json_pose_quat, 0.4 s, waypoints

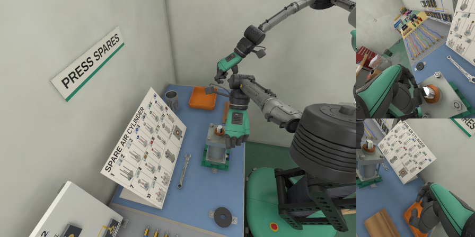R 481 -227 229, -1 1 -100, 90 43 0, 8, tips 17 30 106, 18 64 108, 6 44 74, -10 40 66, -21 39 60. L 440 73 186, 0 -1 -100, 4 -100 1, 3, tips 18 -33 106, 18 -59 108, 6 -43 74, -10 -40 66, -22 -39 59. Base. Camera 475 452 729, 25 -63 -74, -96 -26 -10
{"right": {"position": [0.481, -0.227, 0.229], "rotation": [0.005, -0.535, -0.845, -0.002], "gripper": 0.008, "thumb": [0.017, 0.030, 0.106], "index": [0.018, 0.064, 0.108], "middle": [0.006, 0.044, 0.074], "ring": [-0.010, 0.040, 0.066], "little": [-0.021, 0.039, 0.060]}, "left": {"position": [0.440, 0.073, 0.186], "rotation": [0.003, 1.000, 0.021, 0.002], "gripper": 0.003, "thumb": [0.018, -0.033, 0.106], "index": [0.018, -0.059, 0.108], "middle": [0.006, -0.043, 0.074], "ring": [-0.010, -0.040, 0.066], "little": [-0.022, -0.039, 0.059]}, "base": [0.000, 0.000, 0.000]}

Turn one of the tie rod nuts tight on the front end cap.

{"right": {"thumb": [0.017, 0.031, 0.106], "index": [0.017, 0.063, 0.108], "middle": [0.006, 0.043, 0.073], "little": [-0.021, 0.039, 0.059]}, "left": {"position": [0.441, 0.074, 0.187], "rotation": [0.004, 0.969, -0.249, 0.005], "gripper": 0.000, "thumb": [0.019, -0.042, 0.102], "index": [0.020, -0.050, 0.103], "middle": [0.006, -0.044, 0.069], "ring": [-0.010, -0.040, 0.060], "little": [-0.021, -0.040, 0.055]}}
